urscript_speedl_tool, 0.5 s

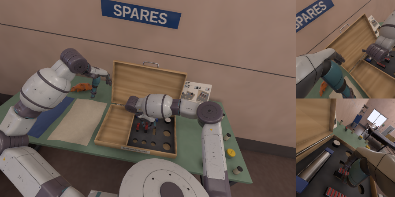R 105 851 636, 0 100 1, 100 0 -10, 15, tips 21 39 153, 29 74 155, 5 75 154. L -203 547 646, 0 100 1, -44 1 -90, 119, tips 21 14 152, 30 -130 154, 6 -130 154. Base. Camera 928, 9 67 74, 99 -13 0

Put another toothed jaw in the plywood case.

speedl(in_tool([0.003, 0.001, 0.008, 0.00, 0.00, 0.04]), a=5) # right
rq_move(254) # right
set_thumb([0.000, 0.000, 0.000]) # right
set_index([0.000, 0.000, 0.000]) # right
set_middle([0.000, 0.000, 0.000]) # right
speedl(in_tool([0.000, 0.000, 0.000, 0.00, 0.00, 0.00]), a=5) # left
rq_move(0) # left
set_thumb([0.000, 0.000, 0.000]) # left
set_index([0.000, 0.000, 0.000]) # left
set_middle([0.000, 0.000, 0.000]) # left
set_base([0.000, 0.000, 0.000])
